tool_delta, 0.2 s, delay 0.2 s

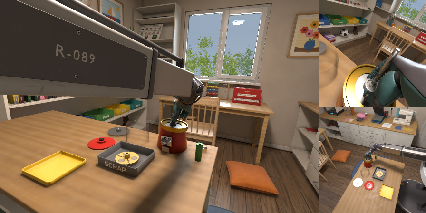R 75 255 742, -28 96 6, 18 -1 98, 25, tips 15 27 122, 24 65 123, 6 67 123, -8 29 64, -17 31 57. Base. Camera 380, 1 24 97, 100 -4 0

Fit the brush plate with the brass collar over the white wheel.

R498499505500500500486t502519494i498490498m500491497r500500499l500500501 B500500500
